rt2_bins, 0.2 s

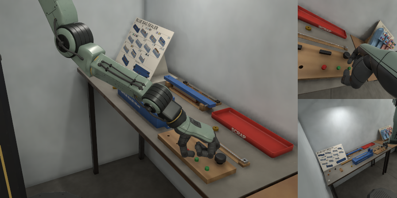R 403 -542 49, 7 -5 -100, 82 -57 8, 13, tips 22 34 128, 23 79 131, 8 52 90, -13 48 80. Base. Camera -225 -1154 671, 51 74 -43, 83 -56 2

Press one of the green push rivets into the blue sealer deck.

0 128 128 128 128 128 128 228 128 128 128 128 128 128 128 128 128 128 128 128 128 128 128
